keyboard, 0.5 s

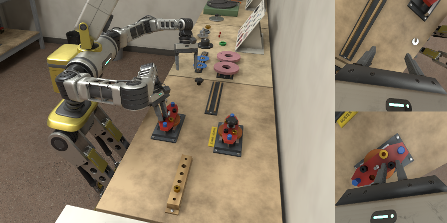R -14 762 1095, 28 94 -20, -58 0 -81, 25. L 102 688 1425, 5 94 -34, -99 0 -15, 80. Base. Camera 1639, 1 56 83, 100 -1 0

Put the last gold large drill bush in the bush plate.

R> d4 r37 s34 z7
